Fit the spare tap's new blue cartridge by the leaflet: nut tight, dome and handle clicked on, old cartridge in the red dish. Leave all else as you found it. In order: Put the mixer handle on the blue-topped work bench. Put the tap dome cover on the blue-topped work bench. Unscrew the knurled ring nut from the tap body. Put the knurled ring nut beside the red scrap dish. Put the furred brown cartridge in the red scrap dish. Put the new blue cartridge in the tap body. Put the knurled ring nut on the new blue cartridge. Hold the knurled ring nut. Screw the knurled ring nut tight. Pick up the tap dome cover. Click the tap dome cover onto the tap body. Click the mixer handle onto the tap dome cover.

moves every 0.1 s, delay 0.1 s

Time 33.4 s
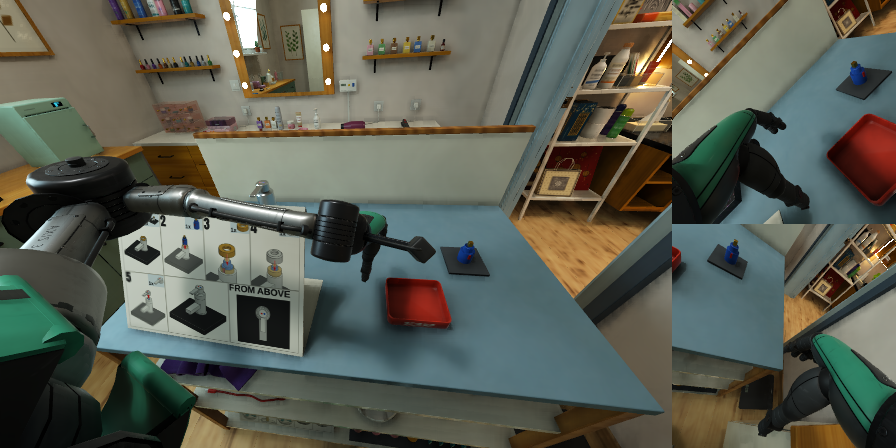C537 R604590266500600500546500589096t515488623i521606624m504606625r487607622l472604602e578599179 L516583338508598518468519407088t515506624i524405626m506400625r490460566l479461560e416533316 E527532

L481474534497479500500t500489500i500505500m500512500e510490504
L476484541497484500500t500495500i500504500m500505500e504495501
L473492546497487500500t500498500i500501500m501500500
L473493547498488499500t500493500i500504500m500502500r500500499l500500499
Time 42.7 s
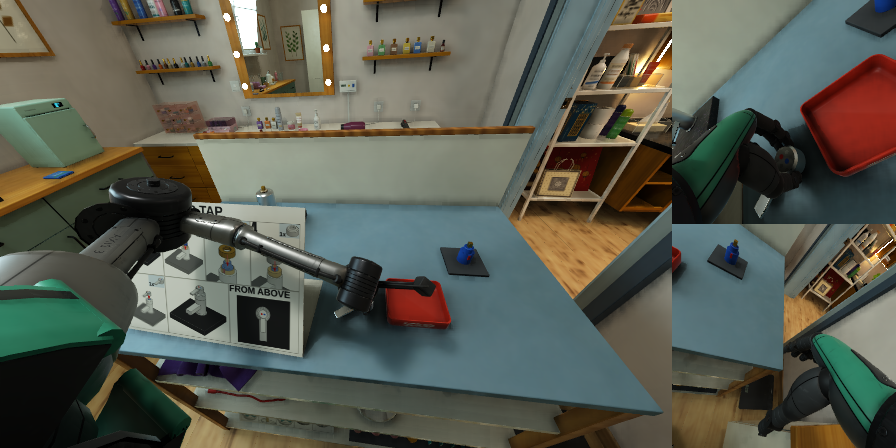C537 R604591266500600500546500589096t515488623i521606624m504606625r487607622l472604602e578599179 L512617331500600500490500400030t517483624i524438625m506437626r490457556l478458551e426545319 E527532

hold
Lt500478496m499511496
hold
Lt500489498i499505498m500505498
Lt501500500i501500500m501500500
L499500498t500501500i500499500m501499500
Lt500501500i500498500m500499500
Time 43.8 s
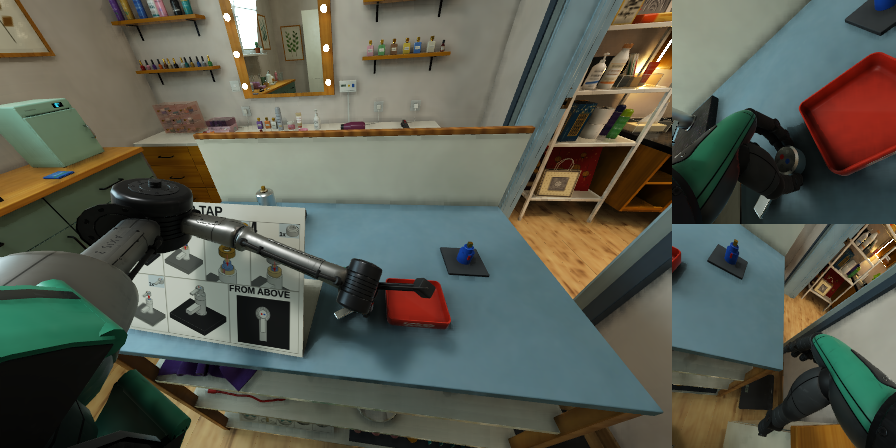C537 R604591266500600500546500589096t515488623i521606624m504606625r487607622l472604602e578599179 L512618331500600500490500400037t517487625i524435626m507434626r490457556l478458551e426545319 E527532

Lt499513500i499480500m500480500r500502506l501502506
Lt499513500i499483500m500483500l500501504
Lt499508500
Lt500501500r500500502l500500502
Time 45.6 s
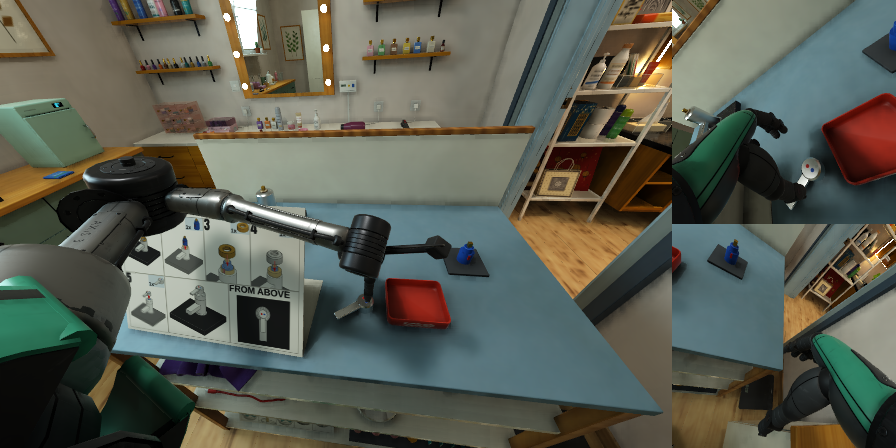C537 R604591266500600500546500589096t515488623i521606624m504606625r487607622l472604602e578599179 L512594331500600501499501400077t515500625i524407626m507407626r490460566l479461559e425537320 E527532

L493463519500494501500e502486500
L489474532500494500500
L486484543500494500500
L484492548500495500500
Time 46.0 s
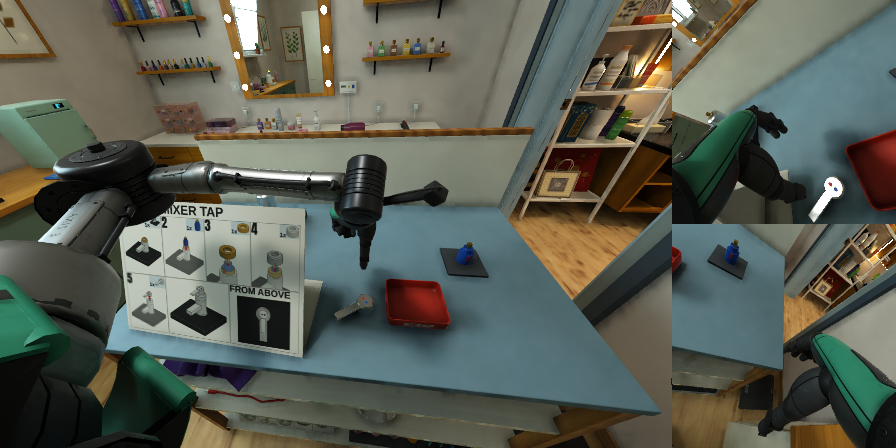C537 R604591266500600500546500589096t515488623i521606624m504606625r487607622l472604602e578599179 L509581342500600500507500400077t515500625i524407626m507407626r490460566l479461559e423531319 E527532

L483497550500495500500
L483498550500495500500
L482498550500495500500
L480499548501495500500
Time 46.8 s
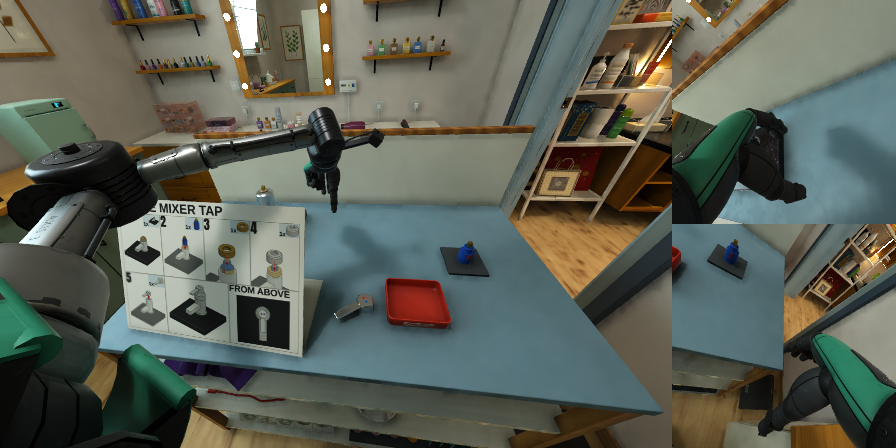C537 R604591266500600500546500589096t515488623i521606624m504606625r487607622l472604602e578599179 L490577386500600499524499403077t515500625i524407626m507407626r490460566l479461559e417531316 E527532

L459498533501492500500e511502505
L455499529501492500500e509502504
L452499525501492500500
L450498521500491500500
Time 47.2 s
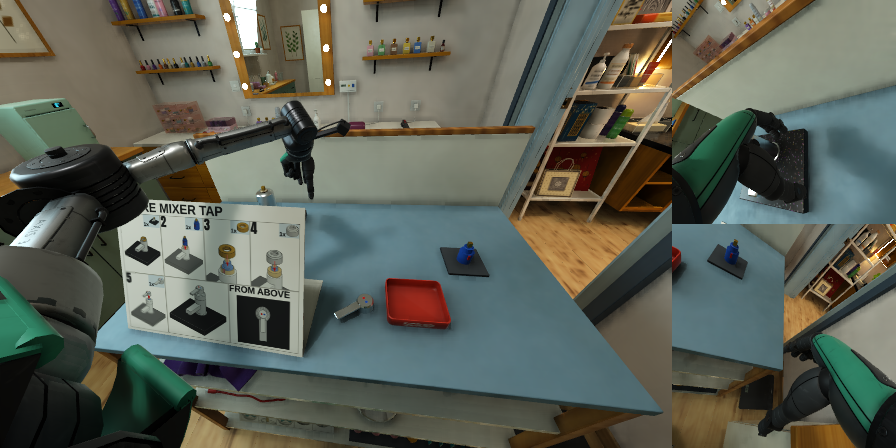C537 R604591266500600500546500589096t515488623i521606624m504606625r487607622l472604602e578600179 L474577399500600500534500406077t515500625i524407626m507407626r490460566l479461559e414531315 E527532

L449499518500491500500
L449498517500492500500
L450498516501492500500
L452498514501492500500e514499508
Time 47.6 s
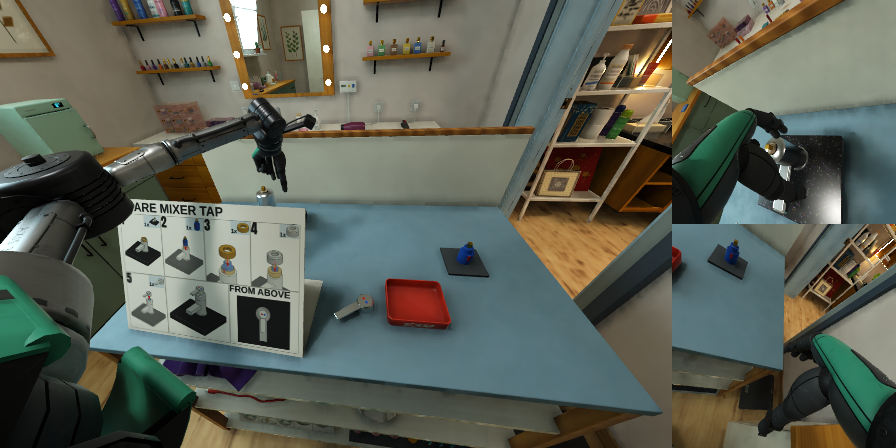C537 R604591266500600500546500589096t515488623i521606624m504606625r487607622l472604602e578599179 L453576408500600499546499411077t515500625i524407626m507407626r490460566l479461559e410532312 E527532

L460502511500493501500
L473505507500495500500
L486508502
hold
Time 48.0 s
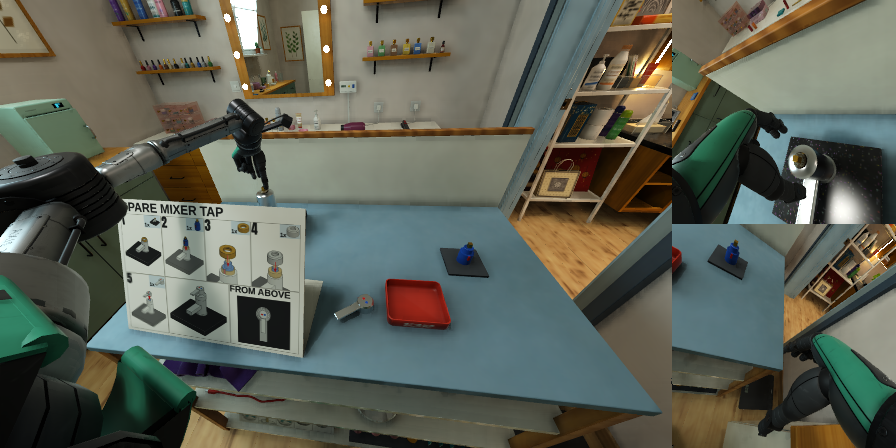C537 R604591266500600500546500589096t515488623i521606624m504606625r487607622l472604602e578599179 L438577414500600499554499416077t515500625i524407626m507407626r490460566l479461559e408533311 E527532

hold
L500501497
hold
hold
L500507497t500499500i500501500m500502500
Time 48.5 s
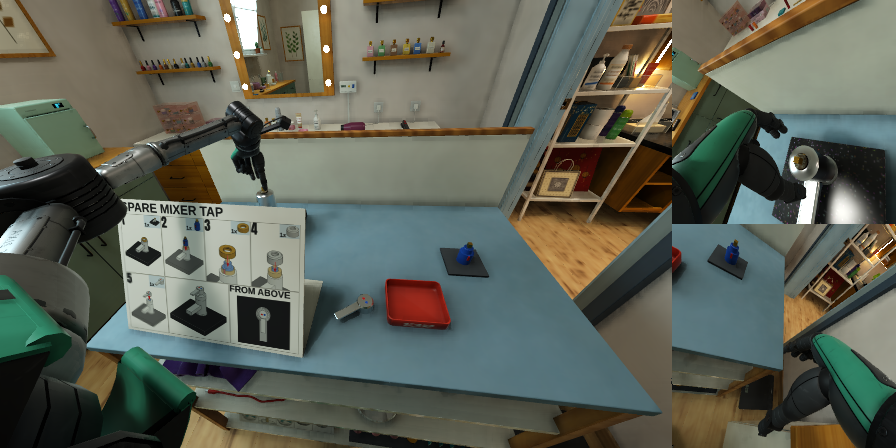C537 R604591266500600500546500589096t515488623i521606624m504606625r487607622l472604602e578599179 L438578414500600499554499416077t515500625i524407626m507407626r490460566l479461559e408533311 E527532

L501514496t500496500i500504500m500504500
L501521496
L500524497t500497500i500504500m500505500
L499521498t500497500i500504500m500505500
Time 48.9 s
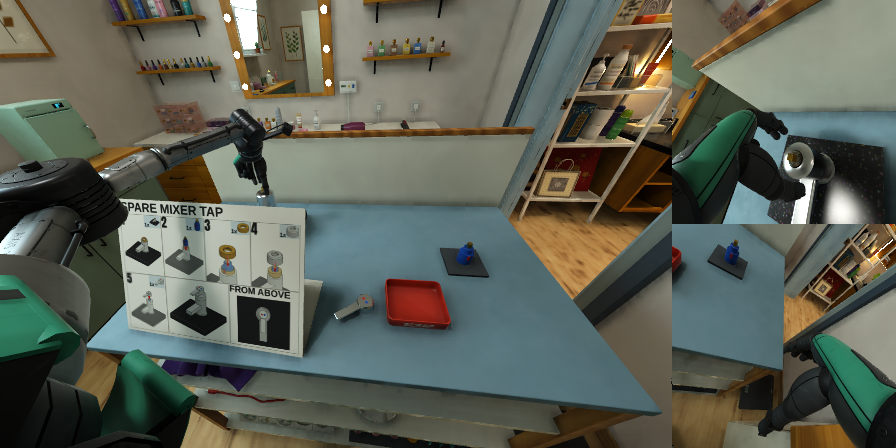C537 R604591266500600500546500589096t515488623i521606624m504606625r487607622l472604602e578599179 L439584413500600499554499416070t515496625i524411626m507410626r490460566l479461559e408535311 E527532

L499515498t500497500i500504500m500505500
L499508497t500497500i500504500m500505500
Lt500496500i500504500m500505500
L499501497i500504500m500506500
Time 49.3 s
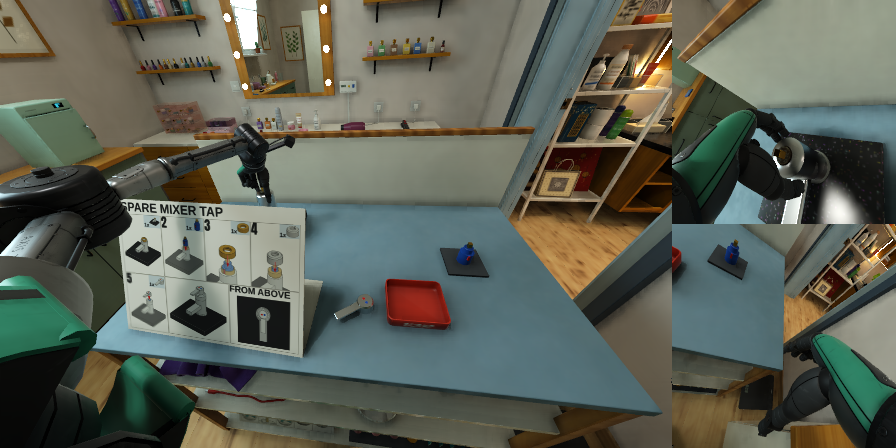C537 R604591266500600500546500589096t515488623i521606624m504606625r487607622l472604602e578599179 L439590413500600499554499416063t515494625i524415626m507416626r490460566l479461559e408536311 E527532

Lt500496500i500504500m500506500
Lt500496500i500504500m500506500
Lt500496500i500505500m500506500
Lt500501500i500505500m500501499
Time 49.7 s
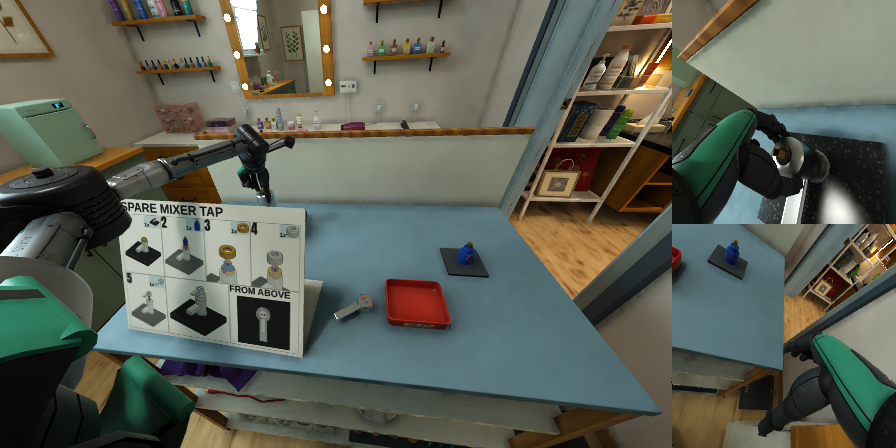C537 R604591266500600500546500589096t515488623i521606624m504606625r487607622l472604602e578599179 L439590413500600499554499416051t515489625i524422626m507423626r490460566l479461559e408536311 E527532

Lt500499500i500501500m500503499
L500501497t501482498i499508499m499510497r500500499l500499499
Lt502464492i499516496m499518494r500500497l500500498
Lt504454485i498523494m499523491l501500497
L500499497r500500497l501500497
L499496497t504454485i497524494m500525491r500500497
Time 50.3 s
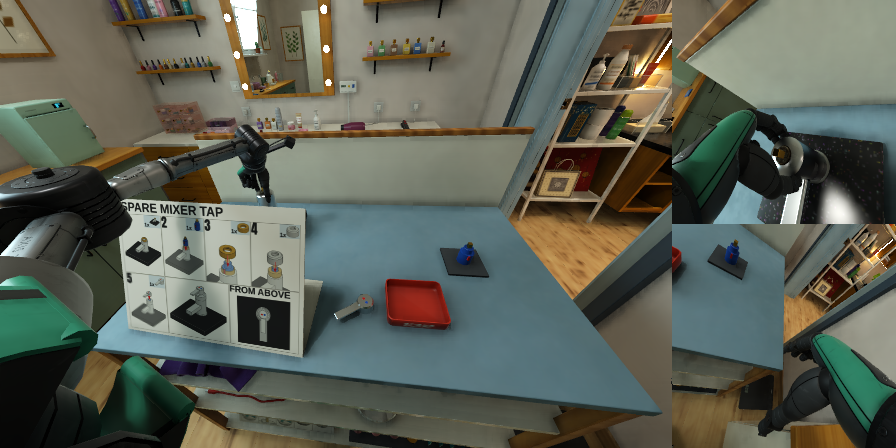C537 R604591266500600500546500589096t515488623i521606624m504606625r487607622l472604602e578599179 L439590413500600499553499416047t515486624i524423625m506424625r490460563l479461556e408536311 E527532

L499492497r500500497l500500498
L499485497r500500497l500500498
L499482497
L499481497t505454484r500499497l500499498
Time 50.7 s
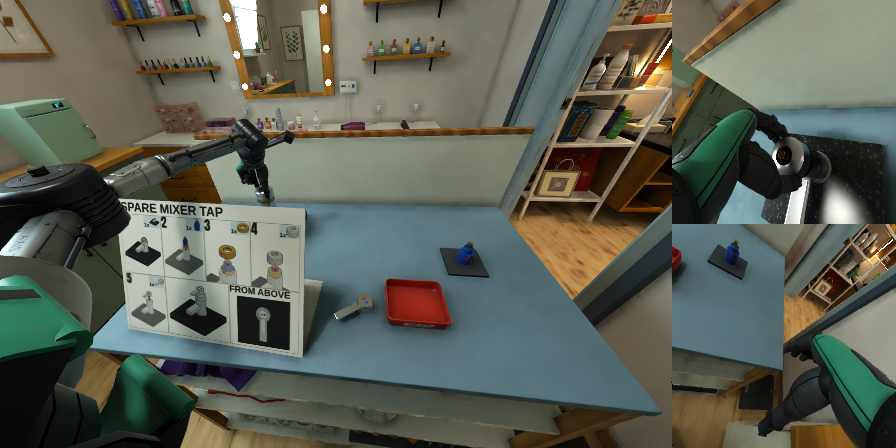C537 R604591266500600500546500589096t515488623i521606624m504606625r487607622l472604602e578599179 L439586413500600499554499416047t515487625i524424625m507425625r490460560l479461554e408536311 E527532

L499482497
L499484498
L499486498r500499499l500499499e523494513
L499491497
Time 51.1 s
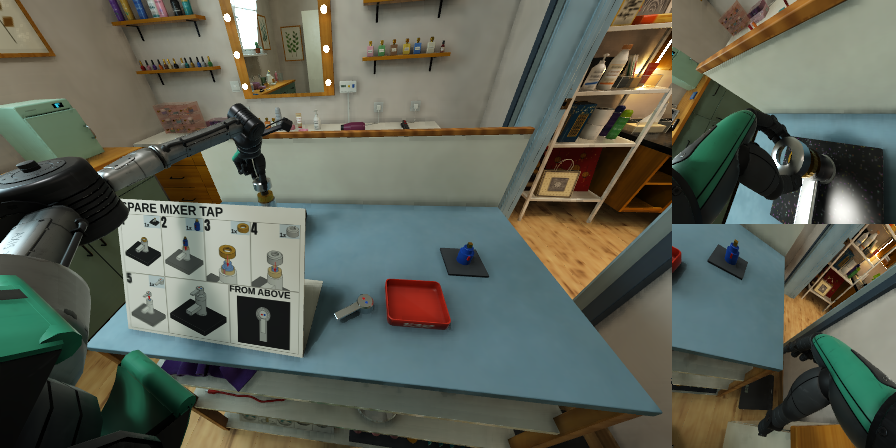C537 R604591266500600500546500589096t515488623i521606624m504606625r487607622l472604602e578599179 L439578413500600499554499416047t515487625i524424625m507425625r490459557l479460552e408534311 E527532

hold
Lr499499499l500499499
hold
hold
hold
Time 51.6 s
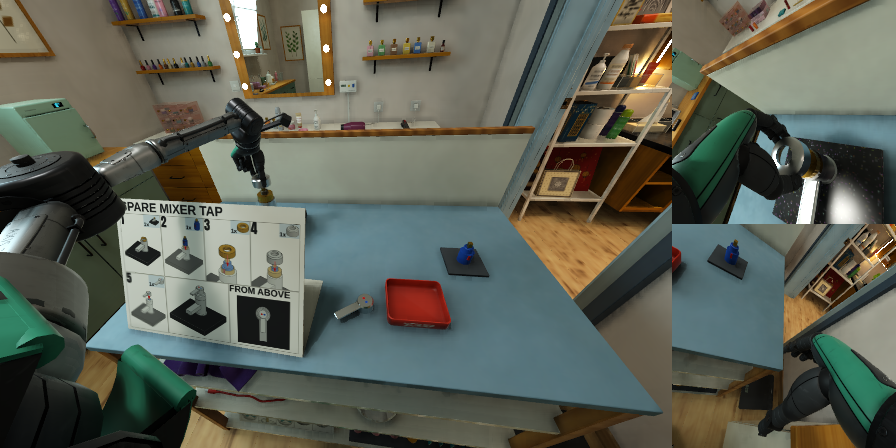C537 R604591266500600500546500589096t515488623i521606624m504606625r487607622l472604602e578599179 L439576413500600499554499416047t515487625i524424625m507425625r490458556l478458551e408532311 E527532

L500501497
Le523494514
Le523488513
Le523484512
Le524485513
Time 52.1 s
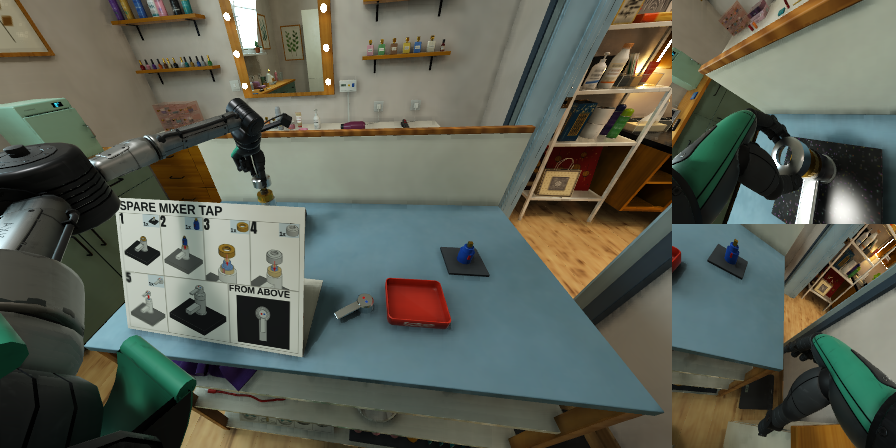C537 R604591266500600500546500589096t515488623i521606624m504606625r487607622l472604602e578599179 L439577413500600499554499416047t515487625i524424625m507425625r490458556l478458551e408528311 E527532

Re510497511 Le525486512
L498501496e526486512
L498500496e526486512
Le527486512
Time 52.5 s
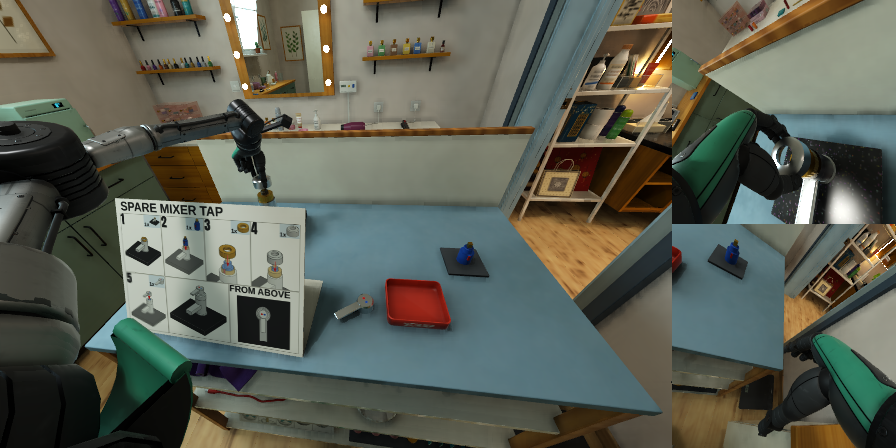C537 R604591266500600500546500589096t515488623i521606624m504606625r487607622l472604602e578599179 L439577413500600499554499416047t515487625i524424625m507425625r490458556l478458551e409523311 E527532

hold
Le526495514
L496501495499499501500
hold
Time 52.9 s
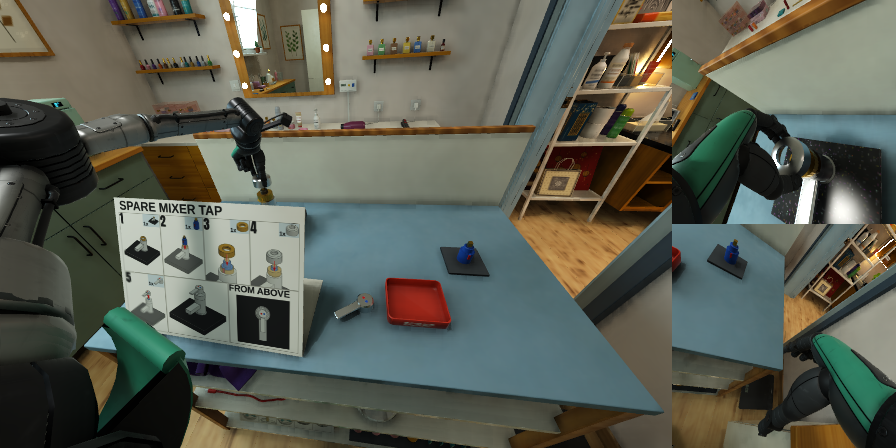C537 R604590266500600500546500589096t515488623i521606624m504606625r487607622l472604602e578599179 L439576413500600499554499416047t515487625i524424625m507425625r490458556l478458551e410518310 E527532

hold
hold
L509500492
L521501487e524505515
L534502483e525510516
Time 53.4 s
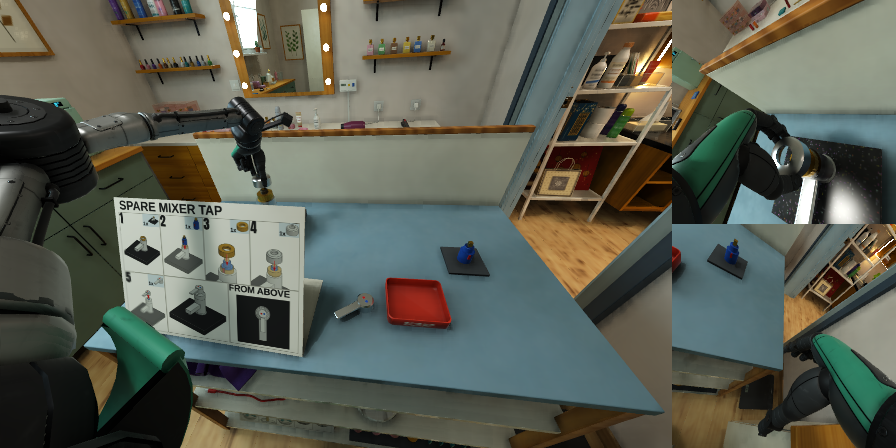C537 R604590266500600500546500589096t515488623i521606624m504606625r487607622l472604602e578599179 L440576412500600499554499416047t515487625i524424625m507425625r490458556l478458551e411517310 E527532

L542503479500499500500e528511518
L548503478e534507519
L550502478500499500500e540500519
L550502477
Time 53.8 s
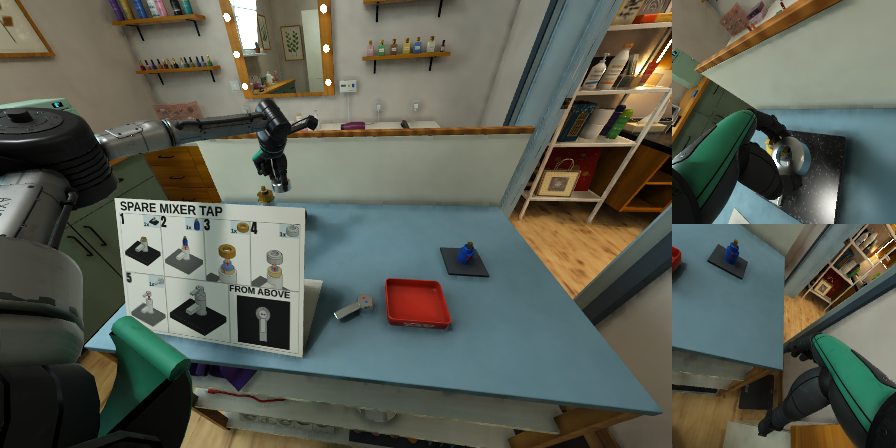C537 R604591266500600500546500589096t515488623i521606624m504606625r487607622l472604602e578599179 L458577406500600500555500416047t515487625i524424625m507425625r490458556l478458551e414520313 E527532

L550501477500499500500
L549502478
L549503478499499500500e551500515
L550502477499499500500e554499513
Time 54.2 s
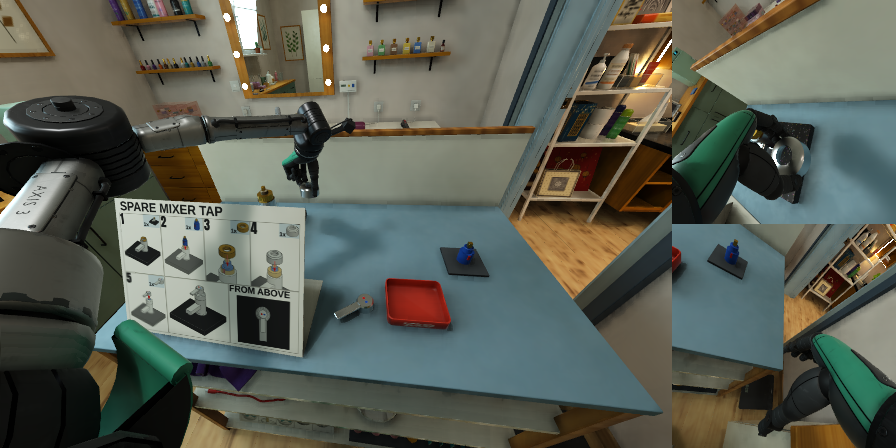C537 R604591266500600500546500589096t515488623i521606624m504606625r487607622l472604602e578599179 L480578397500600500556500417047t515487625i524424625m507425625r490458556l478458551e424518317 E527532

L550502477e556500511
L550502478500499500500
L549502478
L549502477499499500500
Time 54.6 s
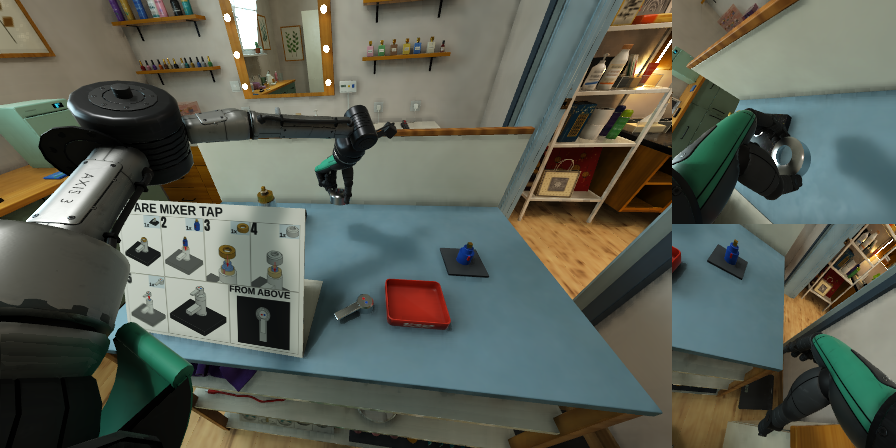C537 R604591266500600500546500589096t515488623i521606624m504606625r487607622l472604602e578599179 L502579388500600500557500418047t515487625i524424625m507425625r490458556l478458551e439516320 E527532

L549502477
L549503477500499499500e563512497
L549503477e563512492
L549503477500499500500t506454484m498524492r500499500e565517487
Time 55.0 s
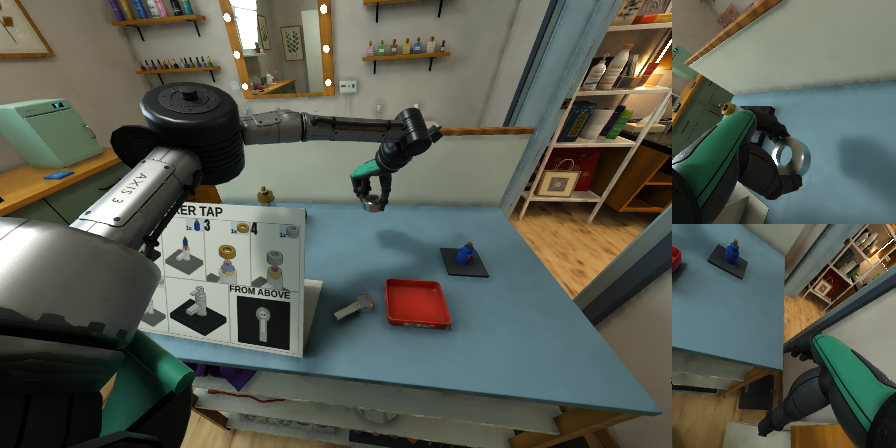C537 R604591266500600500546500589096t515488623i521606624m504606625r487607622l472604602e578599179 L524580379500600499558499419047t515487625i524424625m507425625r490458556l478458551e457517320 E527532

L547506478500499500500e566523484
L541518478e561530483
L532531480500500500500e553535481
L518540486
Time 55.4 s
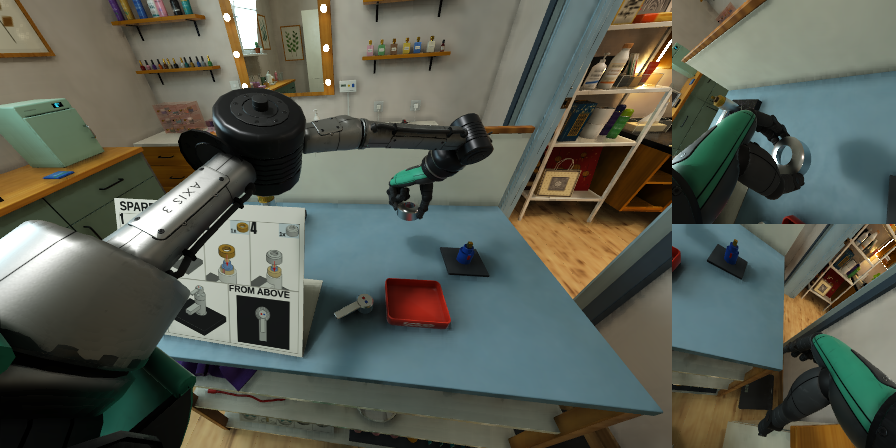C537 R604591266500600500546500589096t515488623i521606624m504606625r487607622l472604602e578599179 L545583370500600499559499420047t519487625i523423625m505426625r490457556l478458551e477521315 E527532

L507544492t500454484e529544488
L500547493e522550491
L498546493t499458487i499522495m501520494e520551488
L498541493t500454484i498524494m501523492e520546485
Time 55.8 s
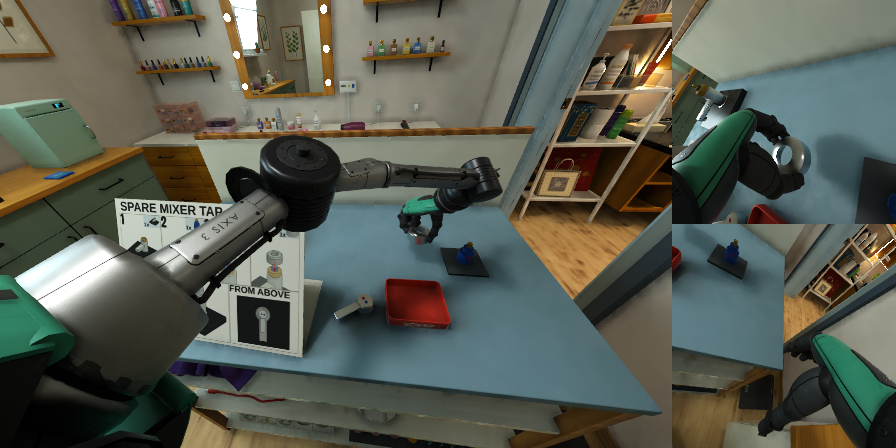C537 R604591266500600500546500589096t515488623i521606624m504606625r487607622l472604602e578599179 L551601367500600499560499420047t518487625i523423625m505426626r490457556l478458551e484534313 E527532

L499535491t500458487i498522495m501521493e521539483
L499524490t501459488i497521495r500500499e521528483
L500514490t501467492i498517497m500518495e520519483
L501507490e520514484
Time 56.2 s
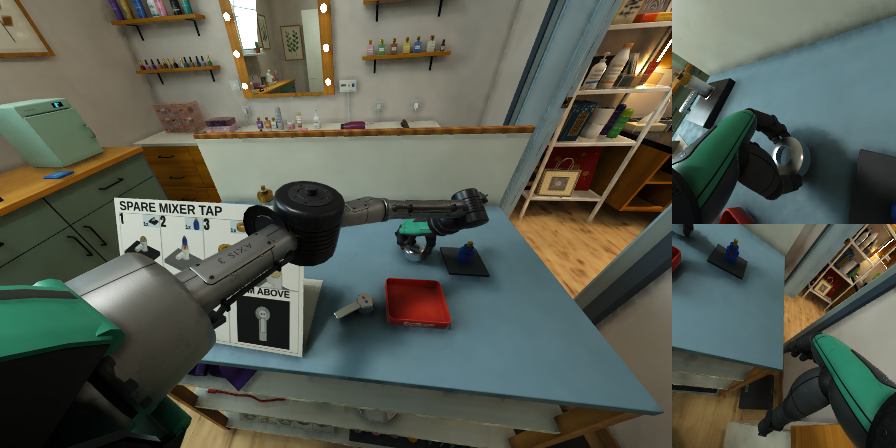C537 R604591266500600500546500589096t515488623i521606624m504606625r487607622l472604602e578599179 L550615367499600499561500421047t515487624i524424625m506425626r490457556l478458551e485547312 E527532

L502507488499503499500m499518494e520513484
L501504488
Lt503461489i498519495m499520493
Lt504457487i497521495m499521493
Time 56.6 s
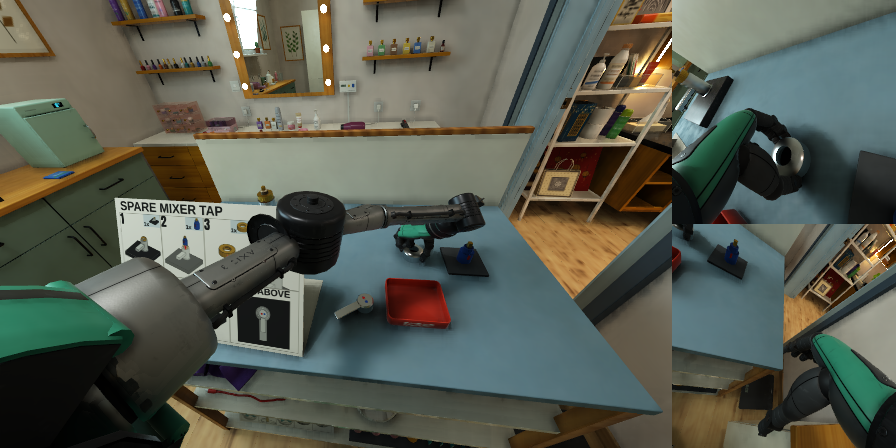C537 R604591266500600500546500589096t515488623i521606624m504606625r487607622l472604602e578599179 L550617368500600499561500421047t515487624i524424626m506425626r490457556l478458551e486549311 E527532

Lt504453484i497523494m499523492
L501500489500503499500m500523492
hold
hold
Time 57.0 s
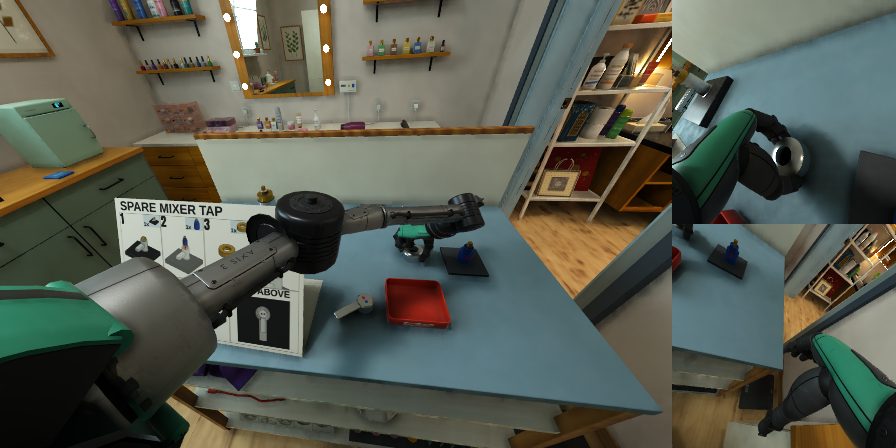C537 R604591266500600500546500589096t515488623i521606624m504606625r487607622l472604602e578599179 L550617368500600500561500421047t515487624i524424625m505425626r490457556l478458551e485549311 E527532

hold
hold
L501500489500503499500
hold
hold
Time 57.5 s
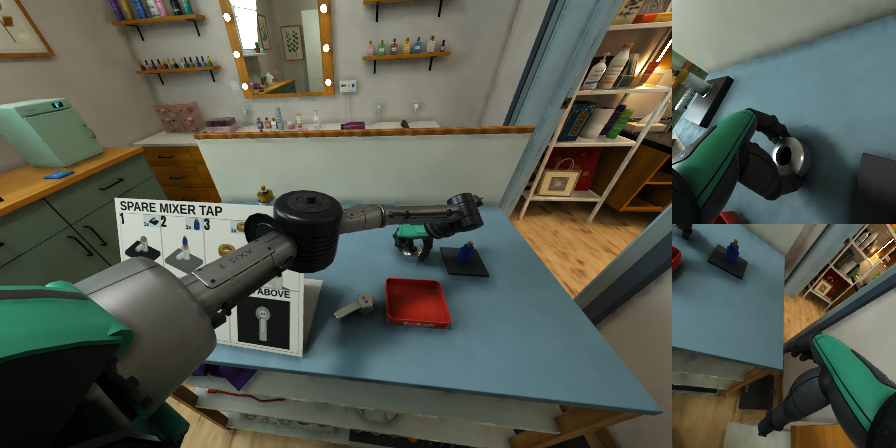C537 R604591266500600500546500589096t515488623i521606624m504606625r487607622l472604602e578599179 L550617369500600500562500421047t515487624i525424625m506425626r490457556l478458551e484549312 E527532

L503500488
L503500488499503500500t503464491i497517496m499518494
L505502486t501487499i499506499m500506499
L506503484498504500500t500501500i500499500m500499500
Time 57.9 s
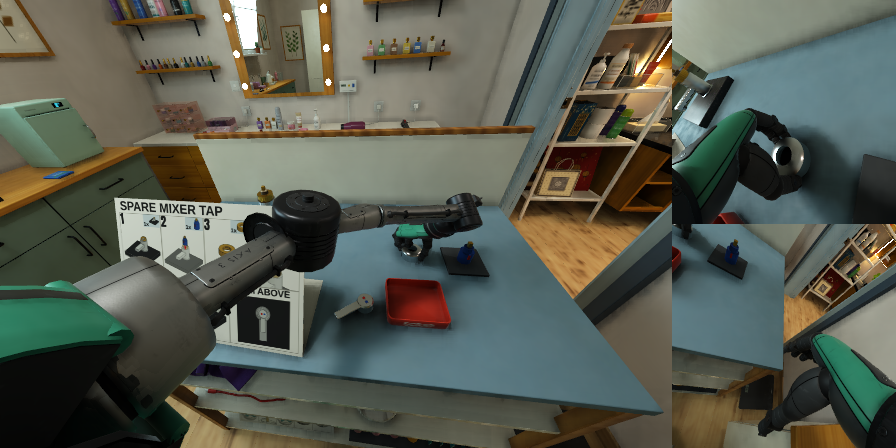C537 R604591266500600500546500589096t515488623i521606624m504606625r487607622l472604602e578599179 L549617369500600500562500421047t515487624i524424625m506425626r490457556l478458551e485549312 E527532

Lt500501500
Lt500502500i500499500m500499500
Lt500502500i500498500m500498500
Lt500504500i500495500m500495500r500501501l500501501
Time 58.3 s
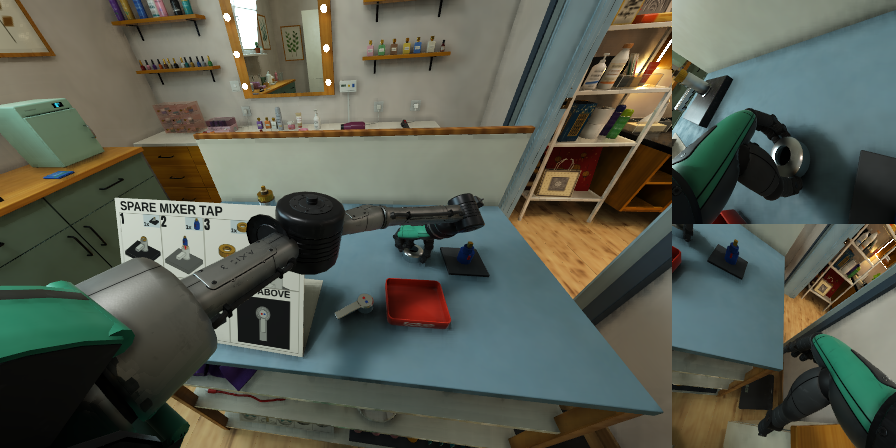C537 R604591266500600500546500589096t515488623i521606624m504606625r487607622l472604602e578599179 L550618368500600499561499421053t514490625i524422625m506423626r490457556l478458551e486550311 E527532

Lt501506499i500490500m500489499r500501502
Lt501507500i499489500m500484499r500500505l501502505
L503500487t500504500i499494500m500490499r500501504l501501504
Lt500501500m500498500r500501507l501501506
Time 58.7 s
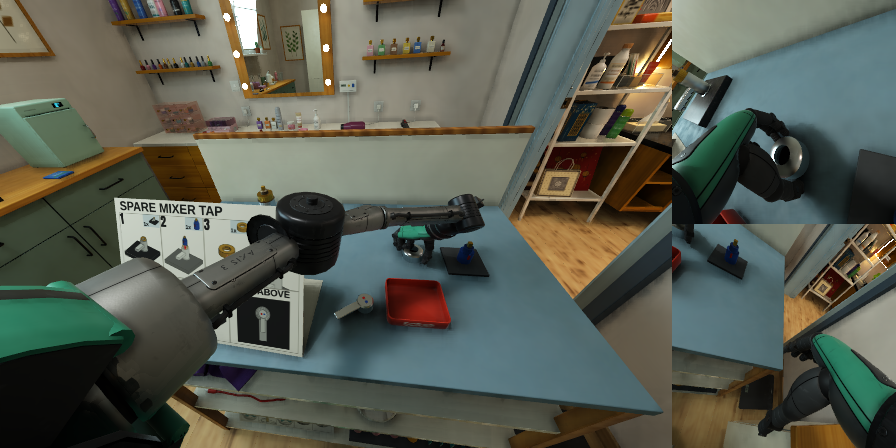C537 R604591266500600500546500589096t515488623i521606624m504606625r487607622l472604602e578599179 L550618368500600499561499421068t515496624i524412626m506412625r490458558l478460553e486550311 E527532

hold
Lt500499500r500501504l501501503
Lr500500502l500500502
L503499487r500500501l500500501
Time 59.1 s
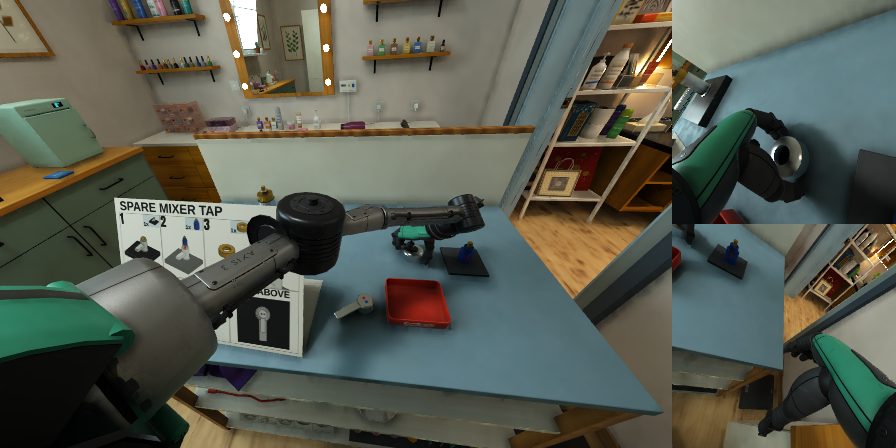C537 R604591266500600500546500589096t515488623i521606624m504606625r487607622l472604602e578599179 L550618368500600499561499421071t515497624i524410625m506410625r490460566l479461559e486550311 E527532

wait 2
L503499487
L502497487
L502488488500504500500
L502477489500505500500
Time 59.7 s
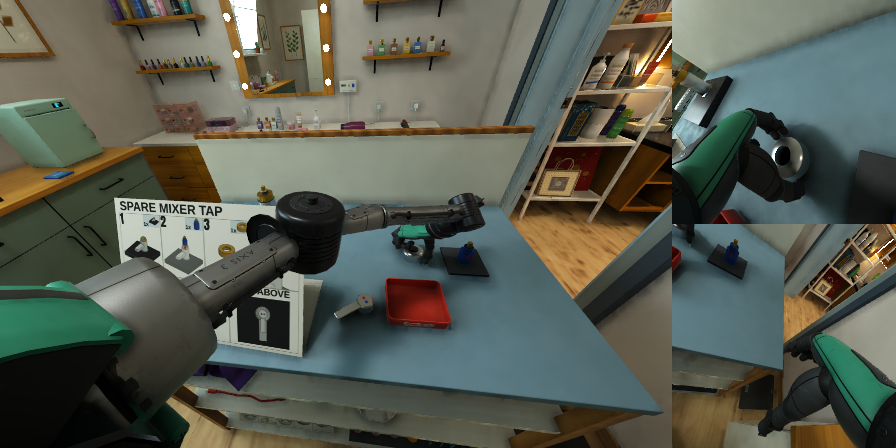C537 R604591266500600500546500589096t515488623i521606624m504606625r487607622l472604602e578599179 L550617368500600499561499421071t515497624i524410625m506410625r490459566l479461560e486549311 E527532

L502466490500506499500
L501460490499507499500
L501456491499507500500
L499456493500507500500
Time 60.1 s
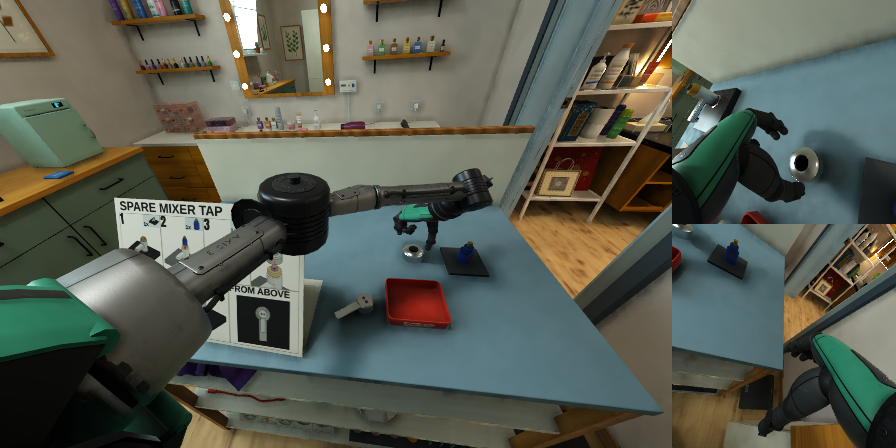C537 R604591266500600500546500589096t515488623i521606624m504606625r487607622l472604602e578599179 L550602369500600499557499418071t515497624i524410625m506410625r490459566l479461560e481544314 E527532

L493457496500507500500e502481500
L484460501499507500500e493481502
L472469507500508500500
L460480512500508500500
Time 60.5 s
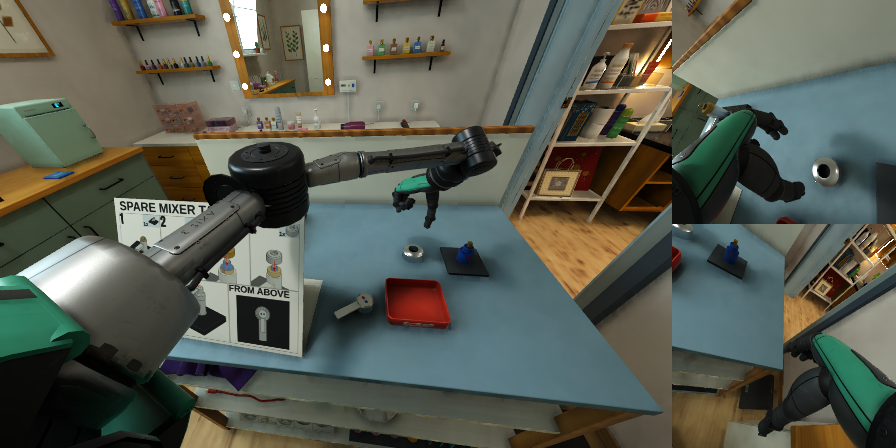C537 R604591266500600500546500589096t515488623i521606624m504606625r487607622l472604602e578599179 L544583371500600500548500412071t515497624i524410625m506410625r490459566l479461560e470533320 E527532

L452490517500507500500
L449495519499506499500
L449498519499507500500e466500503
L449499519500507500500
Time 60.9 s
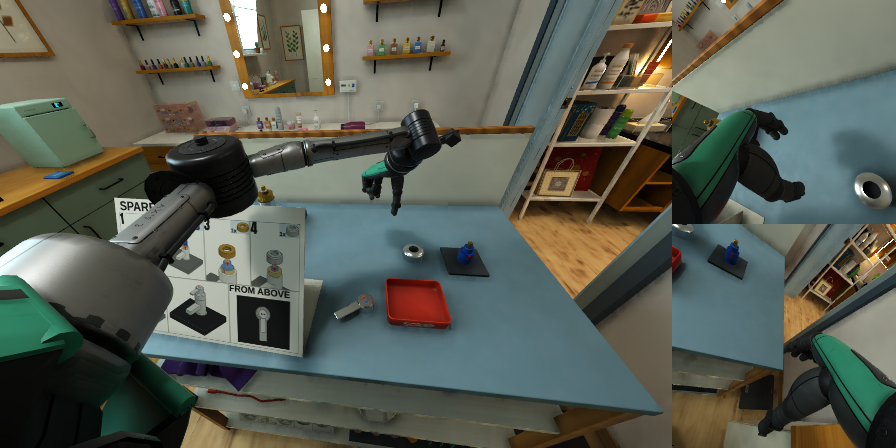C537 R604591266500600500546500589096t515488623i521606624m504606625r487607622l472604602e578599179 L526580378501600500540499408071t515497624i524410625m506410625r490459566l479461560e454532323 E527532

L449497518500507500500
L449498518500506500500
L449498518500506500500
L449498518500507500500e478503495
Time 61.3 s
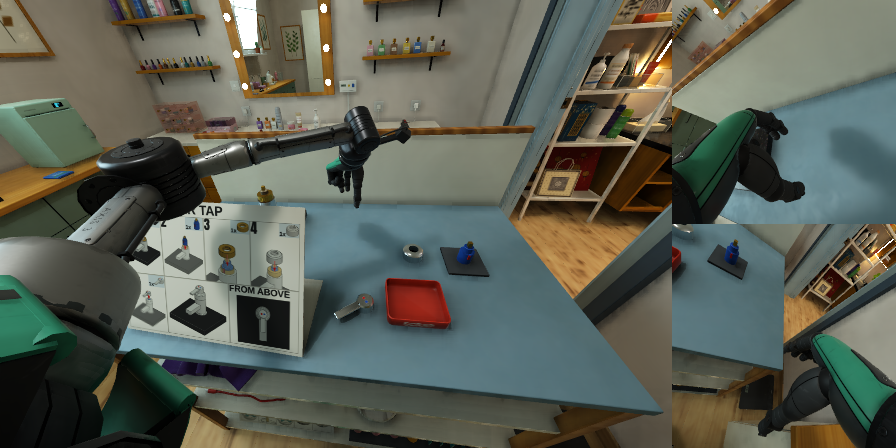C537 R604591266500600500546500589096t515488623i521606624m504606625r487607622l472604602e578599179 L505579387500600500530500405071t515497624i524410625m506410625r490459566l479461560e433532322 E527532

L449497518500507500500e482502495
L450497518500507500500e484503494
L450498518500507500500e488504495
L449498518501506500500e491504496
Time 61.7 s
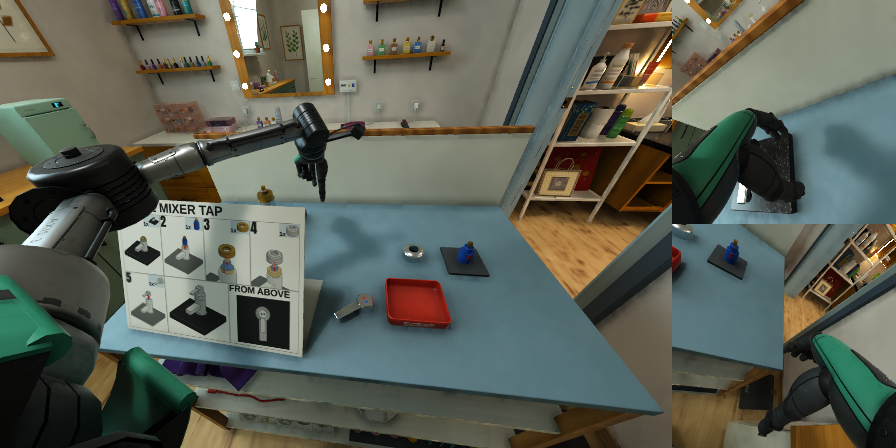C537 R604591266500600500546500589096t515488623i521606624m504606625r487607622l472604602e578599179 L484577396500600500520500402071t515497624i524410625m506410625r490459566l479461560e417532316 E527532

L449498518501506499500e493505497
L449498517500507499500e497503499
L449498517500507500500
L450496518501507500500
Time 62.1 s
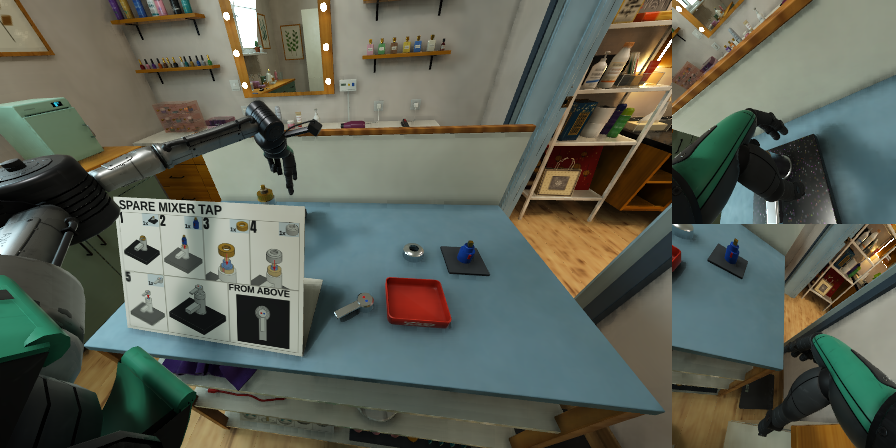C537 R604590266500600500546500589096t515488623i521606624m504606625r487607622l472604602e578599179 L462576404501600500510500400071t515497624i524410625m506410625r490459566l479461560e406533310 E527532

L452499516500506500500
L456499514500506500500
L467503510
L480507505501502500500
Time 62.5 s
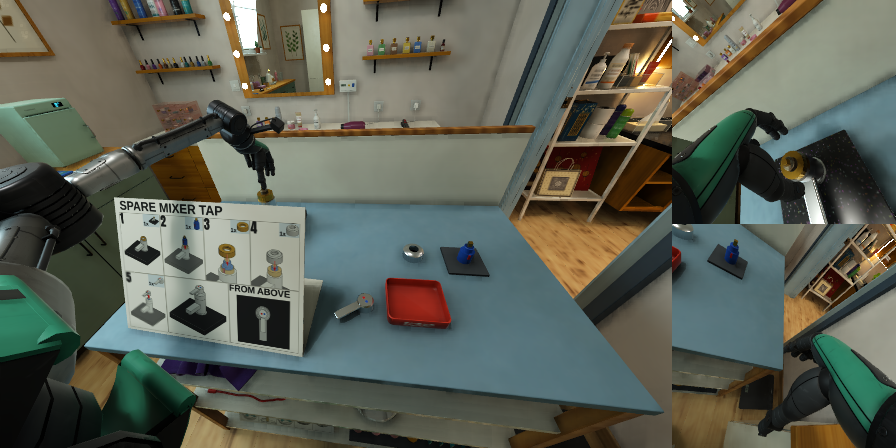C537 R604591266500600500546500589096t515488623i521606624m504606625r487607622l472604602e578599179 L442576413500600500500500400071t515497624i524410625m506410625r490459566l479461560e401534306 E527532

L492507501
hold
L500500497500500500500
hold
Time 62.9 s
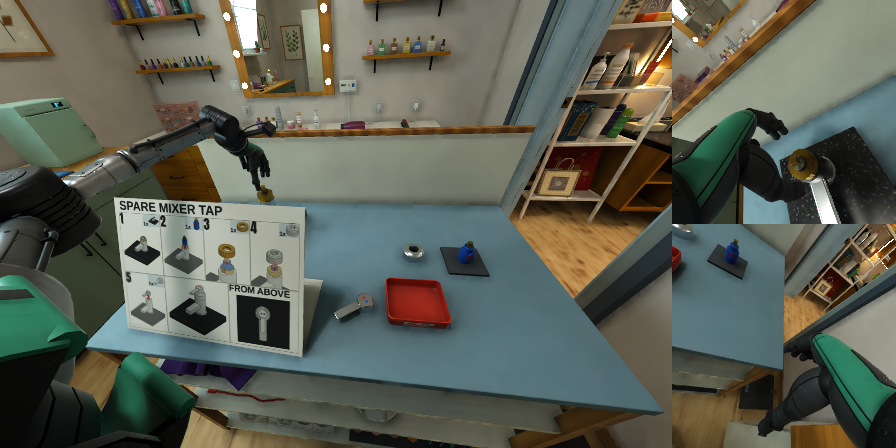C537 R604591266500600500546500589096t515488623i521606624m504606625r487607622l472604602e578599179 L440577414500600500499500400071t515497624i524410625m506410625r490459566l479461560e401535306 E527532

L499501497t500497500i500502500m500503500
L498507497t500494500i500505500m500505500
L498514497m500505500
L498520497t500495500i500505500m500505500
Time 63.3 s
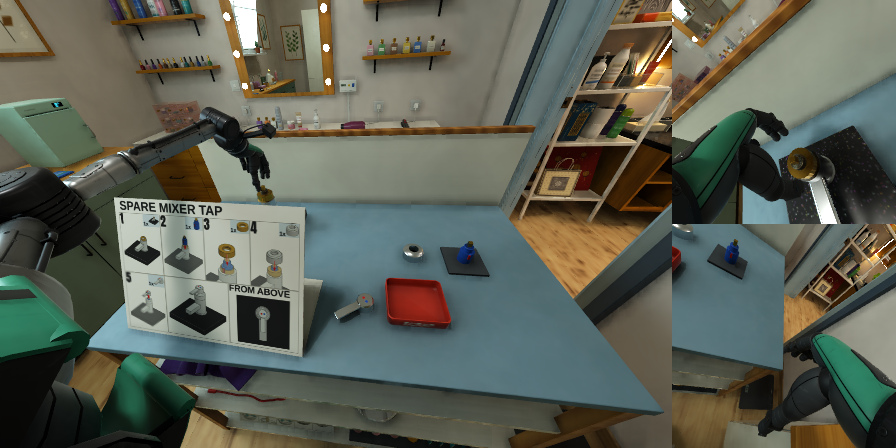C537 R604591266500600500546500589096t515488623i521606624m504606625r487607622l472604602e578599179 L439580413500600500499500400062t515492624i524415625m506414625r490459566l479461560e400535306 E527532

L499523497t500495500i500505500m500505500
L499519497t500495500i500505500m500505500
L499513498t500496500i500505500m500505500
L499507498t500496500i500505500m500505500
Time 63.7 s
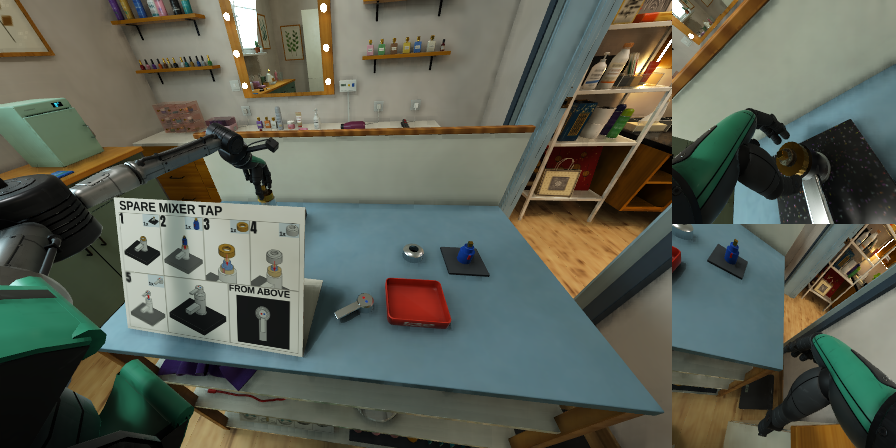C537 R604591266500600500546500589096t515488623i521606624m504606625r487607622l472604602e578599179 L439587413500600500499500400052t515487624i524420625m506419625r490459566l479461560e400537306 E527532

Lt500496500i500505500m500505500
L499501497t500501500i500505500m500505500
Li500505500m500505500
L499502498i500501500m500505500
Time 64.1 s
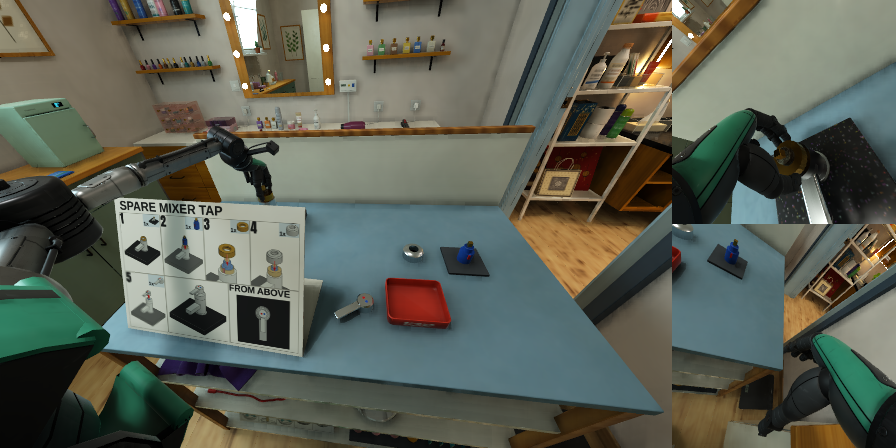C537 R604591266500600500546500589096t515488623i521606624m504606625r487607622l472604602e578599179 L439588413500600500499500400045t515486624i524425626m506426626r490459566l479461560e400537306 E527532

Lt501490499i500504499m500504499
Lt502472495i499512497m500511496r500500498l500500498
Lt504458487i498520494m500518492r500500497l501500497
Lt504456485i498522494m499521492r500500497
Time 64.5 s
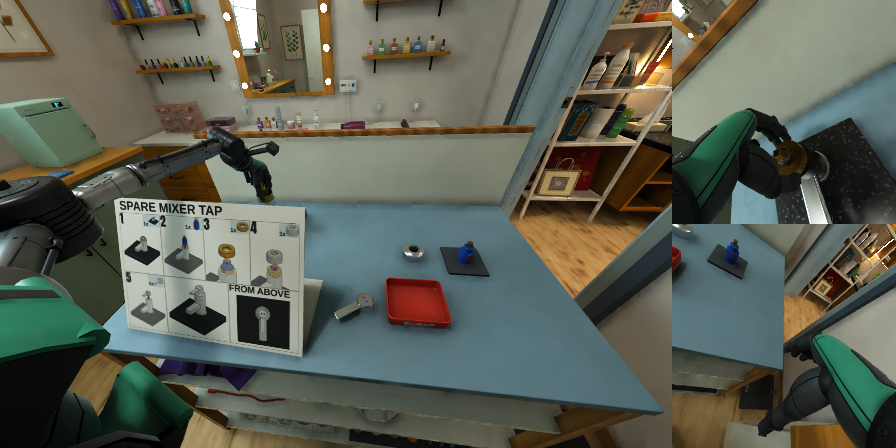C537 R604591266500600500546500589096t515488623i521606624m504606625r487607622l472604602e578599179 L439589413500600500499500400041t515483624i524427625m506428625r490459564l479461558e400537306 E527532

L500500497500499500500t505455483i497524493m499522491r500500497l501499497
L500500498500492500500r500500497e522498517
L499500498500484500500r500500497l500500498
L499500498500481500500r500500497l500500498
